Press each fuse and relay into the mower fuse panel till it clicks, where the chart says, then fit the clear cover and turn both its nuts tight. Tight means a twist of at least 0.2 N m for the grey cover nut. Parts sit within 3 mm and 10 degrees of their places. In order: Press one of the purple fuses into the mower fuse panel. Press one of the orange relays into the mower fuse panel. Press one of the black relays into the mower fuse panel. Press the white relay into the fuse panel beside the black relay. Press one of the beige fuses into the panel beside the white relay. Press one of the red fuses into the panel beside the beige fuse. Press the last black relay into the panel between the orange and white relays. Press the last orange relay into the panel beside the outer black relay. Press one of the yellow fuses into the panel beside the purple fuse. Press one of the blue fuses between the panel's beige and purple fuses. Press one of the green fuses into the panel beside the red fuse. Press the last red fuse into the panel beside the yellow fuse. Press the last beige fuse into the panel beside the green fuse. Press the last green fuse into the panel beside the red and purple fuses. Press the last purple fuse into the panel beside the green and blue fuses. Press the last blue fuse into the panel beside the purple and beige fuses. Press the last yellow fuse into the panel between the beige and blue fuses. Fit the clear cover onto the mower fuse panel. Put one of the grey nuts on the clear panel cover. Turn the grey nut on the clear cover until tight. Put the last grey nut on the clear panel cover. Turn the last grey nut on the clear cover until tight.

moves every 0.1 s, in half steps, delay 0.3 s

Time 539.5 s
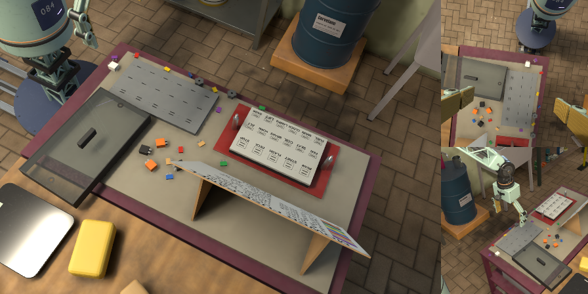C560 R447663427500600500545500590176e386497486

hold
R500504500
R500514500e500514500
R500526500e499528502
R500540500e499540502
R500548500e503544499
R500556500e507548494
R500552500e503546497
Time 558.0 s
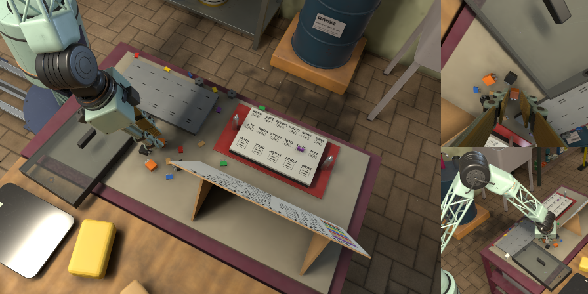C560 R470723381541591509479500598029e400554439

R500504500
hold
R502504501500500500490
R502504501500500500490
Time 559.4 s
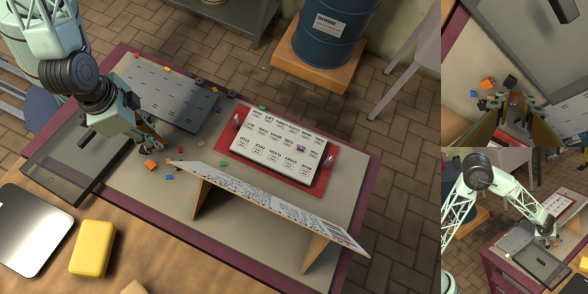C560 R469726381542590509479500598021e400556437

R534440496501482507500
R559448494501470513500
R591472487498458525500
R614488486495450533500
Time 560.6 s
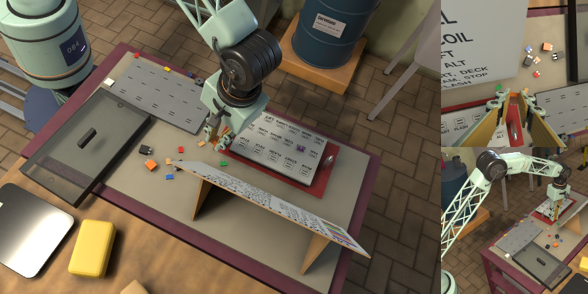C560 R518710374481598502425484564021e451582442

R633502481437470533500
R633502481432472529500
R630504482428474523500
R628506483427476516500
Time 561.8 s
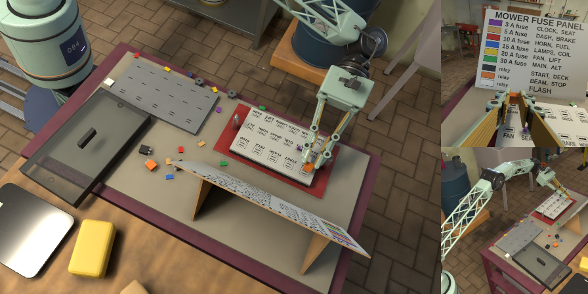C560 R576714365460542418410500544021e503641470

hold
R498506499
R497510497
R497510497
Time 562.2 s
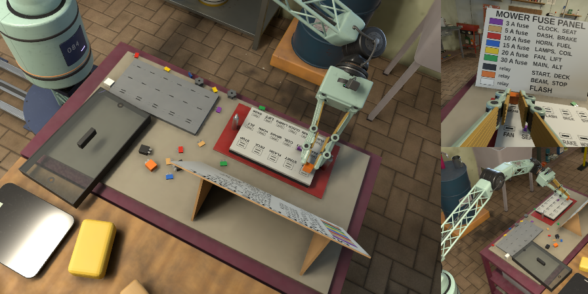C560 R576714365461543419410500543021e503641470

R498508499
R499508502
R500512500
R500518500
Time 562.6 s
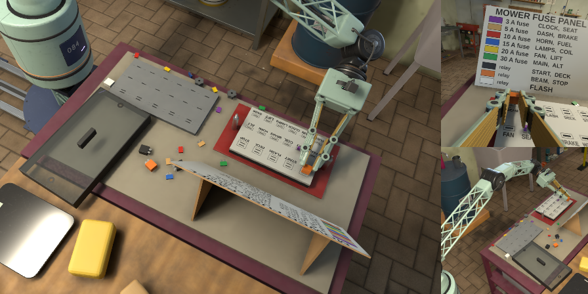C560 R575716364461543419410500543021e503641470

R500524500
R500530500
R500532500
R499528497
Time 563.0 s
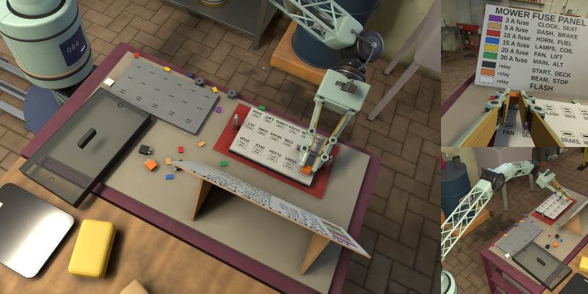C560 R575717364461542418410500543021e503642470

hold
R499528497
hold
R499526497
R499514497
R499504497505500498510
R499502497503500497508
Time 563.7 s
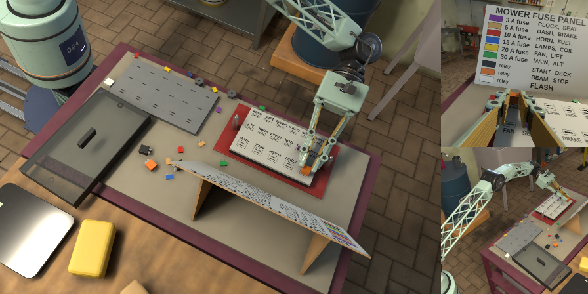C560 R575718365460541418410500543021e504644470

hold
R500498500
R499496502
R499486502
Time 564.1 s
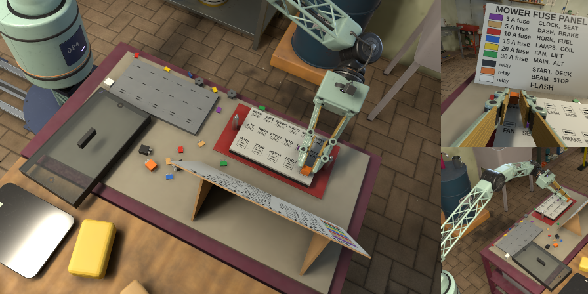C560 R575718364461542418410500543029e503643470

R500472500
R500448500
R496432500502500501500
R480426503508502497500
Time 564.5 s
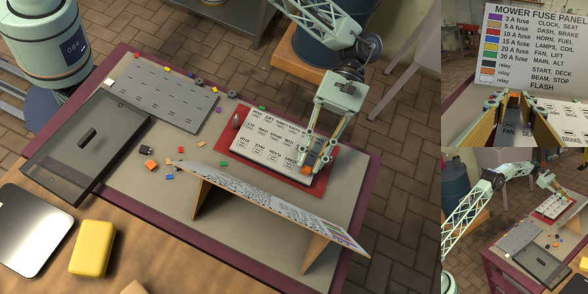C560 R575716364461542418410501543029e503641470

R460436503516506493500
R431456505527510487500
R410480509535514482500
R388494511540520475500
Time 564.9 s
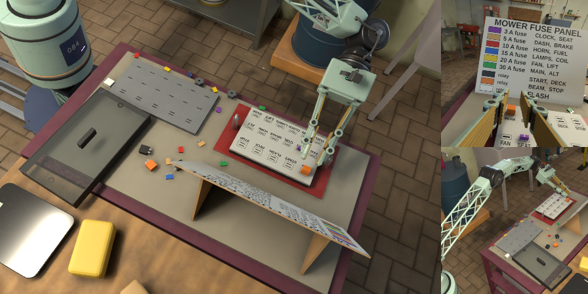C560 R573703365461545420410500544029e498628470

R381504512544524472500
R373506511545530469500
R370508512545534464500
R367506513542538461500
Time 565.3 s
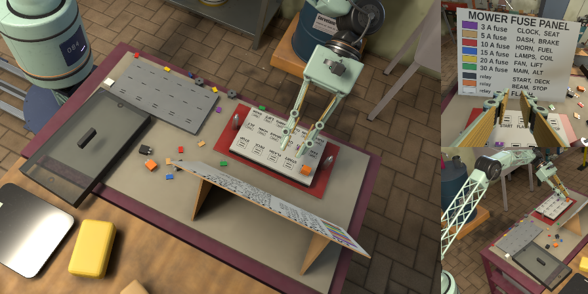C560 R554700367462566435415502552029e481601465

R369506514540542460500
R367506513538546459500
R368508511534548458500
R368504511530552458500
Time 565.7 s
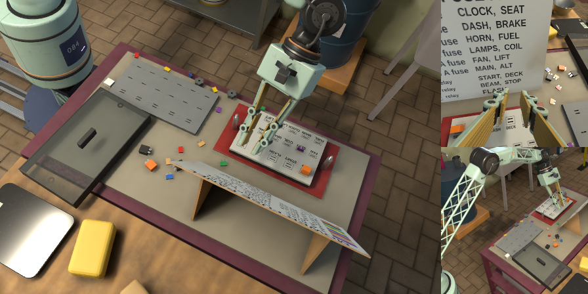C560 R527701370471588462429507570029e456577457

R368504511525554459500
R369506509522556461500
R368506511518560462500
R371508510514562465500
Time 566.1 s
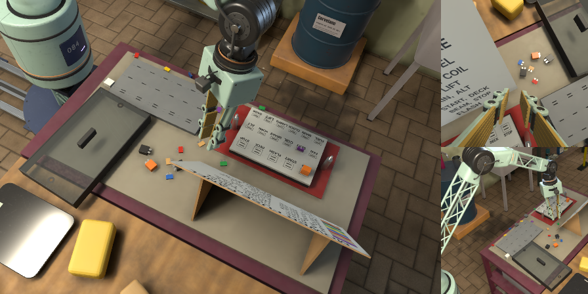C560 R501703373491599487459509591029e429559453

R375510510511560468500
R396524507510552476500
R420540506507540483500
R454556503503526493500
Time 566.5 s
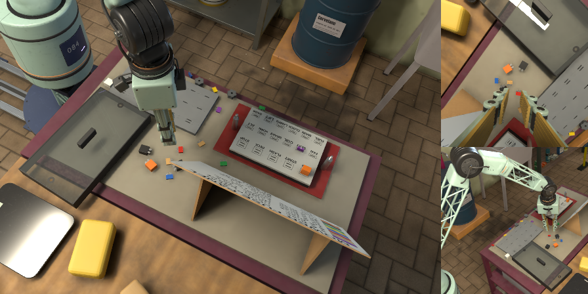C560 R474704375515599495502505600029e403547455

R478562502503512499500
R495554502501504503500
R500538500
R501518503
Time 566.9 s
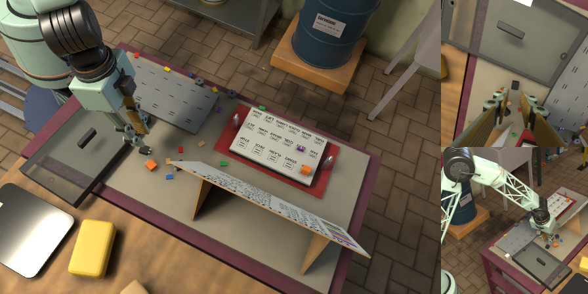C560 R460713377526596492527500596029e397546452

hold
hold
hold
R500506500
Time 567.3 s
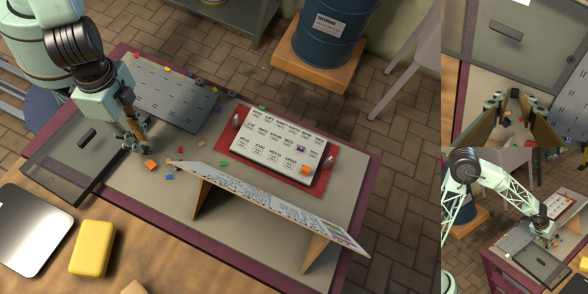C560 R459720377525596493528500596029e399548449

R499514502
R499524502
R499528502
R500524500
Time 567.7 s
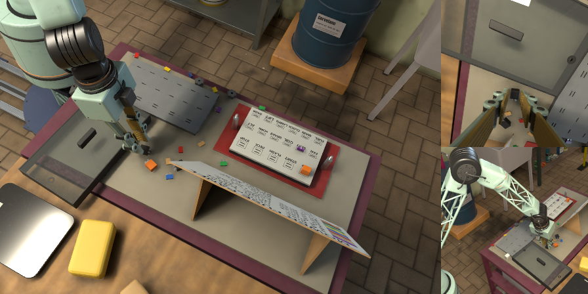C560 R459721377525597492528500596029e399549448

R500516500
R500508500
hold
R500502500500500500471
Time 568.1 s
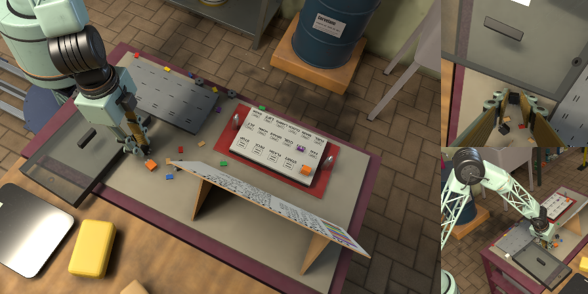C560 R459726377525597493528500596029e401551445

hold
hold
hold
hold
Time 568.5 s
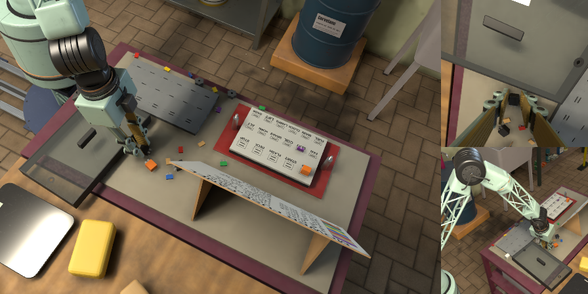C560 R459726377525597493528500596027e401551445

hold
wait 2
R500490500
R502478501
R508460501501494503500
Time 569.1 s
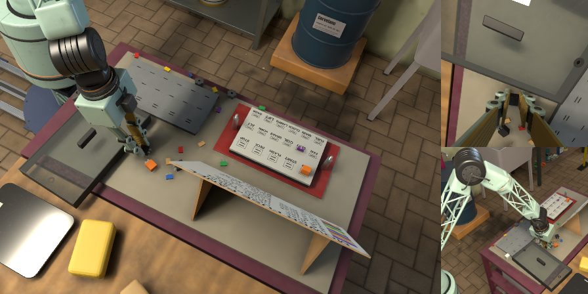C560 R459726377525597493528500596021e401551445

R522452500503486508500
R544454503506472517500
R568468504506458528500
R591482505506444539500
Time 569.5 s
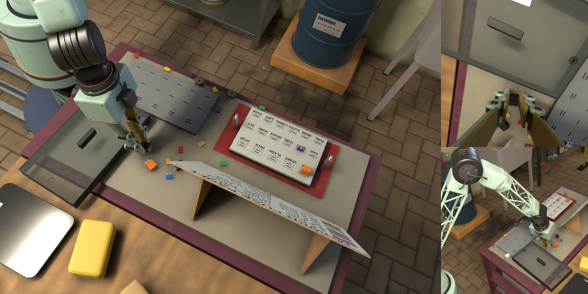C560 R461719377524597494524500597021e400549449

R604492505505438547500
R606496504499440551500
R604498505490442550500
R601498506485446548500
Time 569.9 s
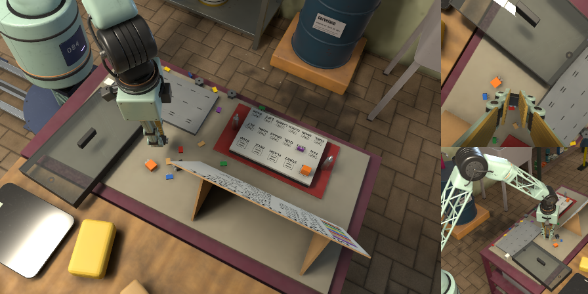C560 R477714378499600504488496599021e418557447

R601498506478448549500
R600498504473450551500
R602498503464450550500
R607498502459450548500
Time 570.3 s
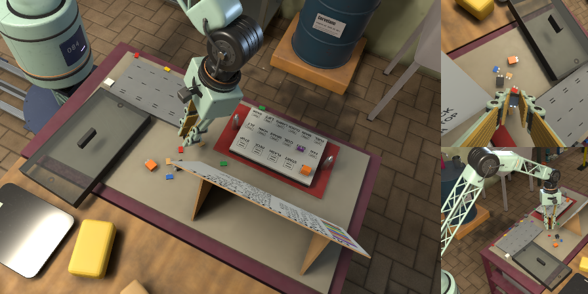C560 R498713379466594490454492588021e447573450

R611496504449448546500
R614494505441448543500
R614496505435450538500
R605502506438456531500
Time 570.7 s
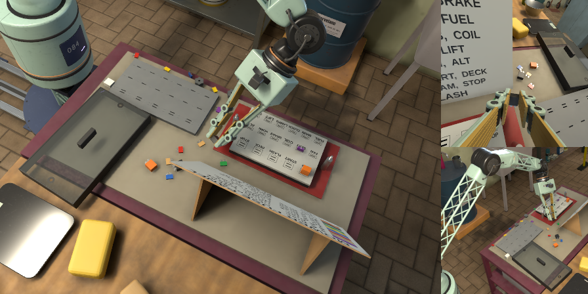C560 R519711379447572455430492571021e473591462

R583512503449464520500
R557520504462472513500
R530522501478482506500
R512518503
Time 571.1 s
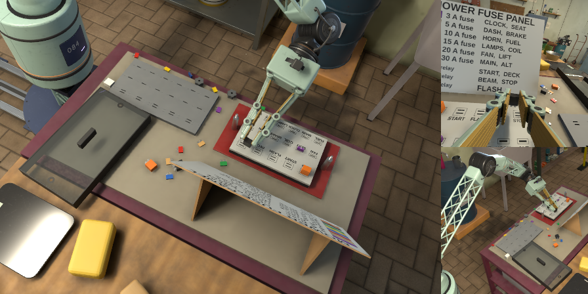C560 R540711379453535419413498550021e491609477

R502510501
R500504500
hold
hold
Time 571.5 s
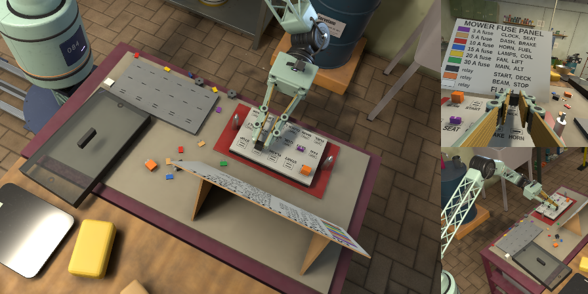C560 R544714380458525413410500543021e495614479

R499504497
R497508497
R497510497
R498508499
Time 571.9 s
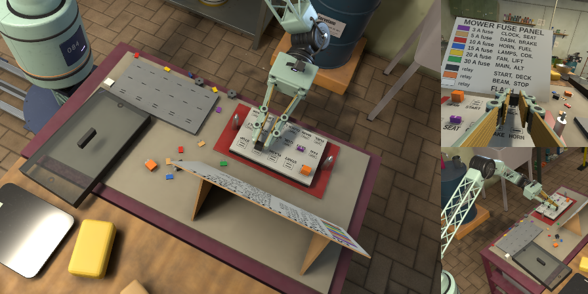C560 R544715380458526413410500543021e495614479

R500508500
R500510500
R500518500
R500524500
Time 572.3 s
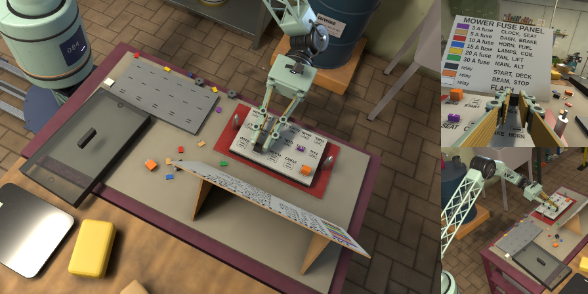C560 R543716379458526413410500543021e495615478

R500528500
R500526500
R501526498
hold
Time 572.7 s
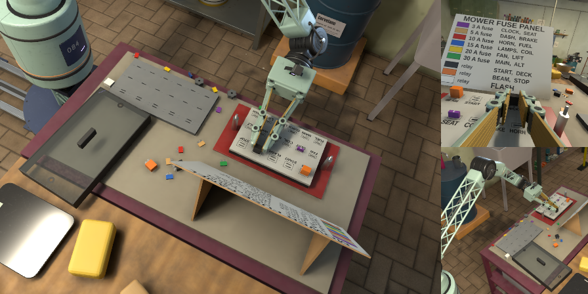C560 R543718379458525413410500543021e496617478

hold
R499514497
R499502497505500498510
R499500497504500500508
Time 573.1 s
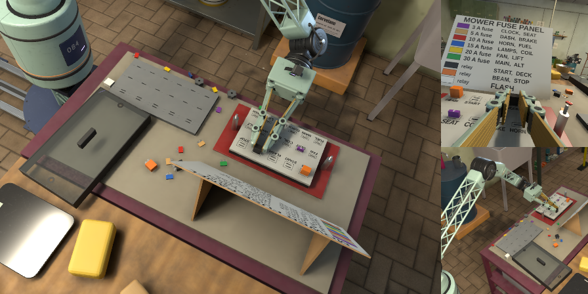C560 R543718379458524413410500543021e497618478

hold
R500500500
hold
R501488503
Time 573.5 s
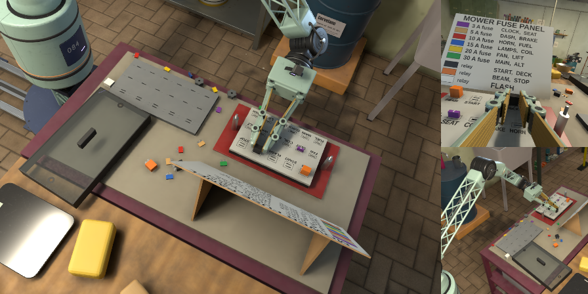C560 R543718379458526413410499543031e496617478

R500474500
R500448500501500498500
R497430501500502496500
R486424507499506487500
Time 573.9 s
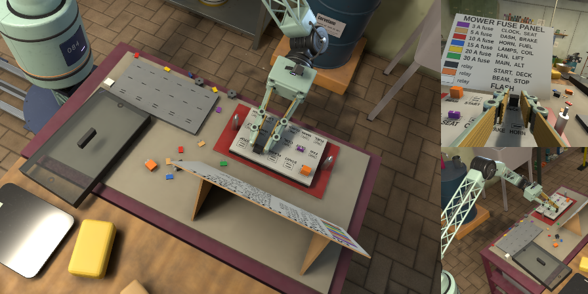C560 R543716379458526413410500543029e495615479

R474436515498512478500
R455458525496522462500
R442484537494532446500
R431502543492540439500
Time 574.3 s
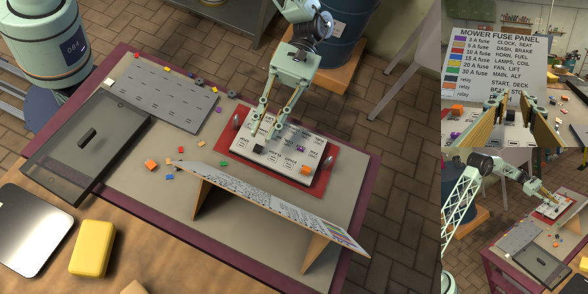C560 R541702381457529414412508546029e489604480

R425510547491546436500
R425512547490552435500
R425512547490556435500
R427512546490558440500
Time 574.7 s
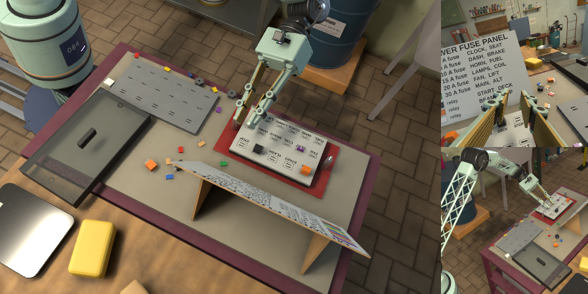C560 R528701389453542423436544563029e480590482

R426512545489560442500
R428512544488562445500
R428510544487564447500
R430512545486566449500
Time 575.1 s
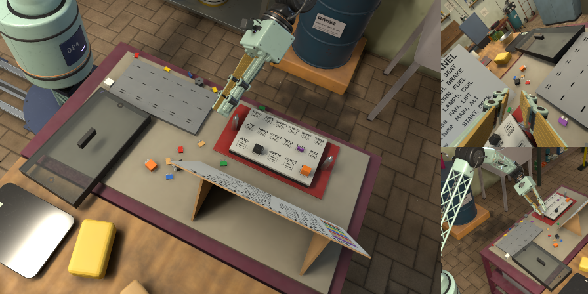C560 R512703399448557436487569571029e471579482

R428512544485568451500
R431512543486570455500
R431510543485572457500
R433510544483572461500
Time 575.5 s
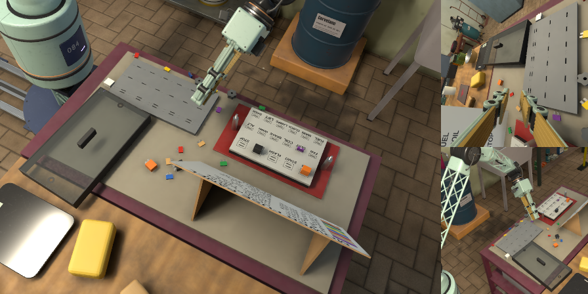C560 R498705408447569451543572555029e460569481

R431510541485574464500
R433510542486574466500
R431510541485576468500
R433510542484576470500
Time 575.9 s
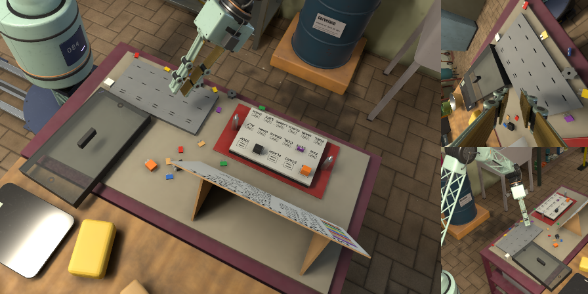C560 R484707417449579466580558515029e449560480

R436510541483578472500
R434510540484578476500
R434508540485578479500
R437510539486578481500
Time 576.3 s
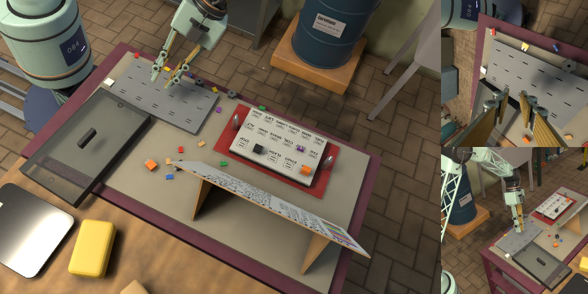C560 R471710425454586481585537463029e436552480

R437508539486580481500
R437510537485580483500
R437508539486580486500
R439508540488578487500
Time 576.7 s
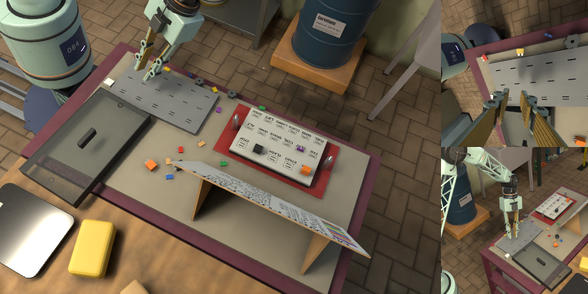C560 R457711434460591494556519419029e424546480

R439508538489578489500
R440510536489576491500
R446514532490572494500
R455520525493558495500
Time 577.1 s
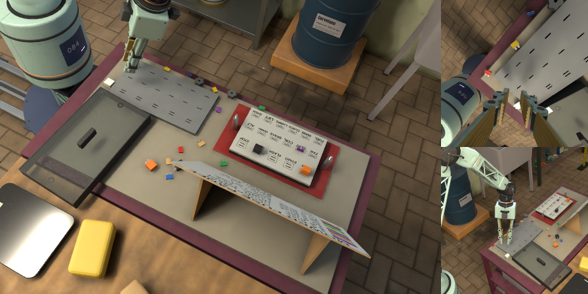C560 R444713442469595504504506400029e412540481

R469524518497540497500
R485522511500522500500
R494518504499508502500
hold
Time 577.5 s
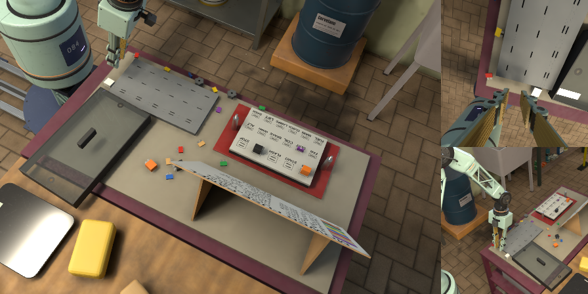C560 R435717448477597510463500407029e405537481

R499504502
hold
R500500500
hold
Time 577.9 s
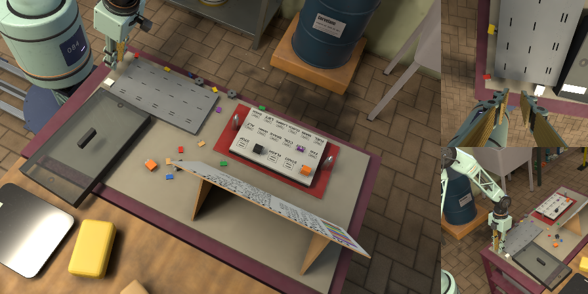C560 R435720448476597510459500409029e406538480

R499494497501500498500
R497488492500502496500
R491486475496506488500
R486492455491512479500
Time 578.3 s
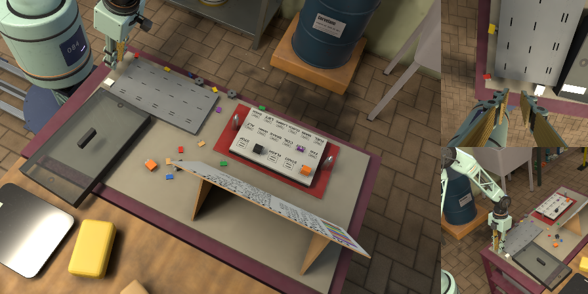C560 R435719448476597510460500409029e406538480

R480504442487514473500
R481512440483514472500
R484516455487510480500
R490510472489506489500
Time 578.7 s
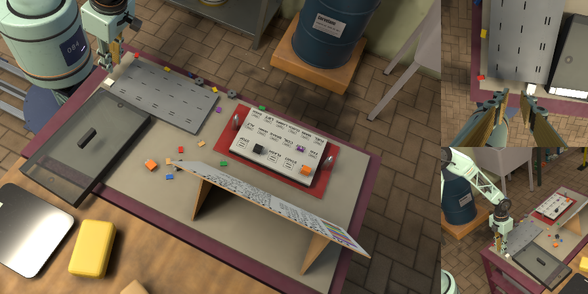C560 R432718441490599507453501412029e396535480

R497506486
R499502497496502500500
hold
R501500503498500499500
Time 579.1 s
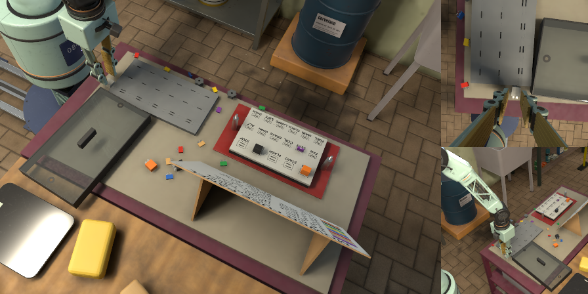C560 R429720434500600501449501414029e391534479

R500500500
hold
hold
R500508500
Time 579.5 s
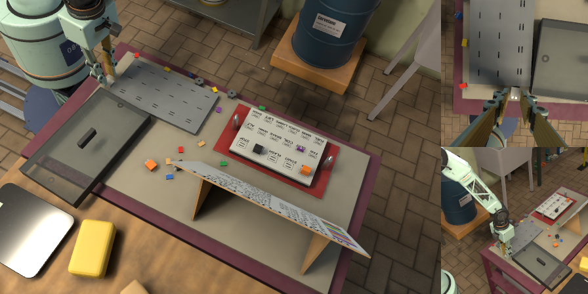C560 R429721434500600500449500414029e391534480

R500514500
R500524500
R500526500
R500526500
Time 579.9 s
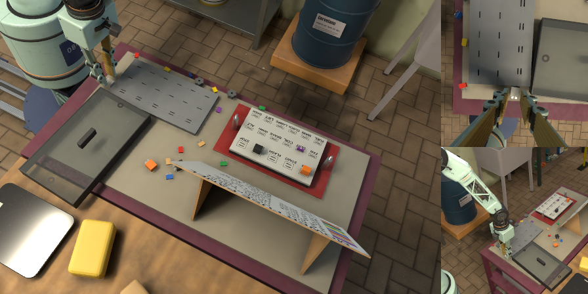C560 R429722434500600500449500414029e392535478

R500518500
R500508500
hold
R500502500500500500488
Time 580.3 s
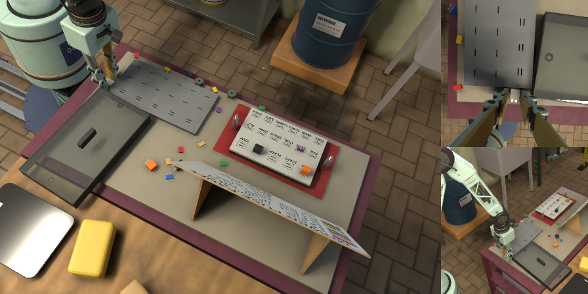C560 R429727434500600500449500414029e395537474

hold
hold
hold
hold
hold
